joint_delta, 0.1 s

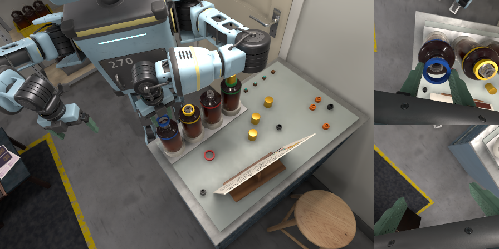R joints 124 47 -99 118 -72 90 -110, 379 -197 287, 0 0 -100, 0 100 0, 110. L joints 108 30 -87 116 99 -94 111, 363 87 248, 0 0 -100, -41 91 0, 44. Torso joints 506. Base. Camera 811 207 910, -53 -5 -85, 13 98 -14

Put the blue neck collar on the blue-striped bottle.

L493502495504491505500490 B500500500
